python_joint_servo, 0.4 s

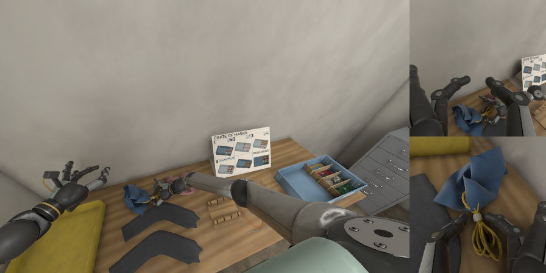R joints 44 7 -74 46 -26 7 114, 607 126 19, 27 74 -61, 96 -25 13, 28, tips 0 -25 145, 23 102 129, 0 21 146, -23 100 131. L joints -11 37 16 132 -41 -18 146, 555 238 398, 85 -48 -20, -49 -87 0, 28, tips 0 24 145, 23 -103 129, 0 -22 147, -23 -102 129. Torso joints 881. Base. Camera 133 -27 818, 73 -26 -64, -33 -94 0
right.servo_j([0.767, 0.118, -1.297, 0.802, -0.455, 0.119, 1.987])
right.gripper.move(0.028)
right.move_thumb(0.000, -0.025, 0.145)
right.move_index(0.023, 0.102, 0.129)
right.move_middle(0.000, 0.021, 0.146)
right.move_ring(-0.023, 0.100, 0.131)
left.servo_j([-0.188, 0.654, 0.273, 2.307, -0.717, -0.308, 2.542])
left.gripper.move(0.028)
left.move_thumb(0.000, 0.024, 0.145)
left.move_index(0.023, -0.103, 0.129)
left.move_middle(0.000, -0.022, 0.147)
left.move_ring(-0.023, -0.102, 0.129)
torso.move(0.881)
base.move(0.000, 0.000, 0.000)

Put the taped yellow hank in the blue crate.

right.servo_j([0.766, 0.114, -1.301, 0.791, -0.448, 0.115, 1.982])
right.gripper.move(0.017)
right.move_thumb(0.000, -0.019, 0.145)
right.move_middle(0.000, 0.015, 0.146)
right.move_ring(-0.023, 0.103, 0.129)
left.servo_j([-0.185, 0.655, 0.271, 2.305, -0.717, -0.308, 2.544])
